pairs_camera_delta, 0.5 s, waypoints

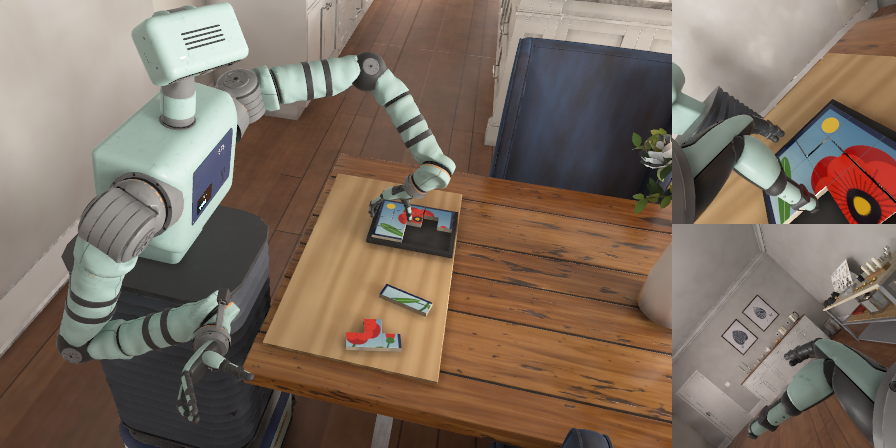R -177 261 858, 68 37 -63, -74 40 -55, 81, tips 13 -10 103, 18 89 104, 3 90 105. L 148 -25 1486, -2 74 67, 97 18 -18, 81, tips 12 9 103, 18 -87 104, 3 -89 105. Base. Camera 1733, 3 -77 -63

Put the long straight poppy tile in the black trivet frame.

R: position x=+0 y=+0 z=+0 rotation rx=+0.0 ry=+0.1 rz=-0.2 | L: position x=+4 y=+22 z=-54 rotation rx=-1.0 ry=+16.2 rz=+15.0 grip=-27 thumb thumb_x=+0 thumb_y=-16 thumb_z=+1 index index_x=+0 index_y=+15 index_z=+1 middle middle_x=+0 middle_y=+16 middle_z=+0 | base forward=+0 left=-1 turn_left=+0.0
